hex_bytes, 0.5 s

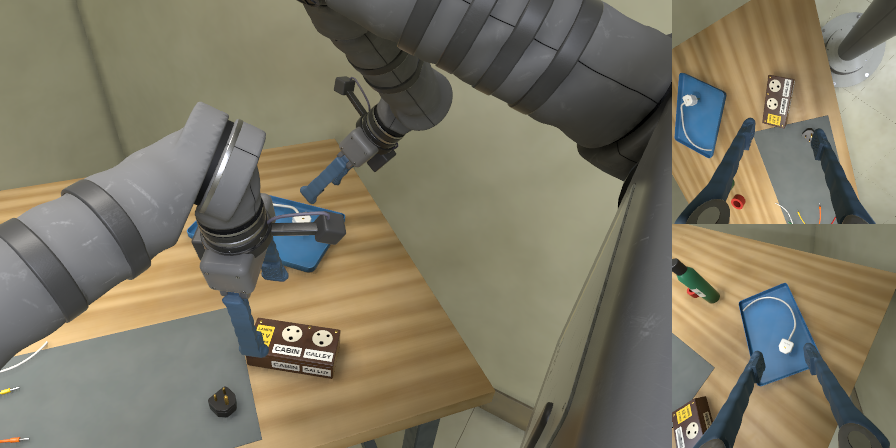R -21 492 718, -54 79 28, 55 7 83, 62. L -88 460 404, 5 97 22, -17 23 -96, 88. Camera 624, 0 63 78, 100 0 0

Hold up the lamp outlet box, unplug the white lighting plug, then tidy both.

8037FC7E880080080080A80080080080080080049C
